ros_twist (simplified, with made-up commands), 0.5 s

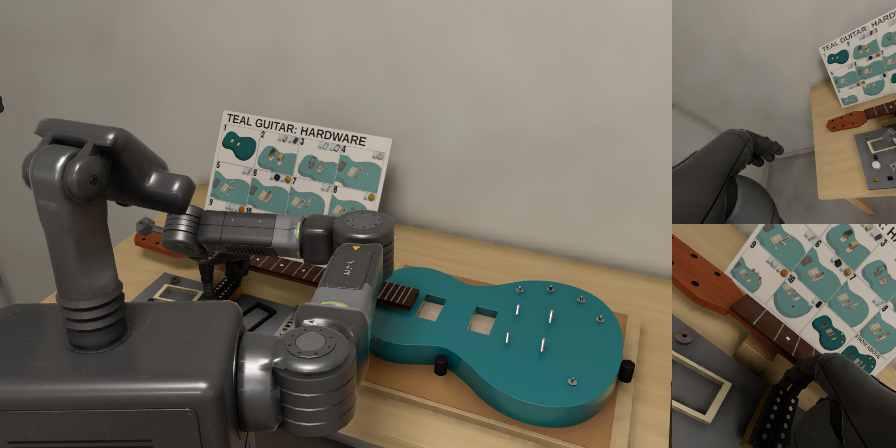R 535 -22 49, 0 0 -100, 92 -39 0, 64, tips 15 8 125, 23 86 125, 6 86 125, -10 41 57, -22 41 52. L 390 270 460, 1 -1 -100, -100 0 -1, 96, tips 15 12 123, 21 -106 124, 4 -106 125, -13 -107 122, -28 -104 102. Base. Camera -529 -263 817, 86 2 -51, 1 -100 -2

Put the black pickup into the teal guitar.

right_twist: {linear: {x: 0.001, y: -0.001, z: 0.013}, angular: {x: 0.00, y: 0.00, z: 0.00}}
right_gripper: {position: 0.049}
right_thumb: {thumb_x: 0.000, thumb_y: 0.000, thumb_z: 0.000}
right_index: {index_x: 0.000, index_y: 0.000, index_z: 0.000}
right_middle: {middle_x: 0.000, middle_y: 0.000, middle_z: 0.000}
right_ring: {ring_x: 0.000, ring_y: 0.003, ring_z: -0.002}
right_little: {little_x: 0.000, little_y: 0.000, little_z: 0.000}
left_twist: {linear: {x: 0.000, y: 0.000, z: 0.000}, angular: {x: 0.00, y: 0.00, z: 0.00}}
left_gripper: {position: 0.096}
left_thumb: {thumb_x: 0.000, thumb_y: 0.000, thumb_z: 0.000}
left_index: {index_x: 0.000, index_y: 0.000, index_z: 0.000}
left_middle: {middle_x: 0.000, middle_y: 0.000, middle_z: 0.000}
left_ring: {ring_x: 0.000, ring_y: 0.000, ring_z: 0.000}
left_little: {little_x: 0.000, little_y: 0.000, little_z: 0.000}
cmd_vel: {linear: {x: 0.000, y: 0.000}, angular: {z: 0.000}}
